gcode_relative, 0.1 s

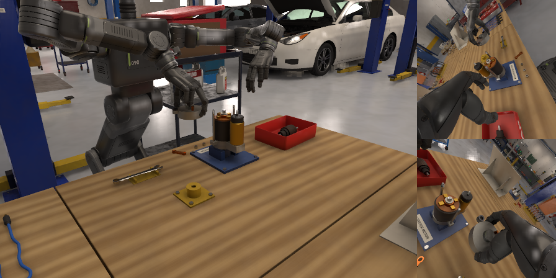R 451 -102 1016, 1 0 -100, 95 32 1, 72, tips 15 4 125, 24 90 126, 6 91 125, -10 42 56, -22 42 51. L 460 240 1033, 0 0 -100, -21 98 0, 66, tips 15 -6 124, 24 -87 125, 6 -87 126, -10 -40 66, -21 -39 60. Base. Camera 1147 -740 1312, -64 66 -39, 72 69 -2

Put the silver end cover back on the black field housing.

T1 G91 G1 X0.8 Y14.8 Z3.8 A0.0 B0.0 C2.2 S57.5
T2 G91 G1 X0.0 Y0.0 Z0.0 A0.0 B0.0 C0.0 S66.7
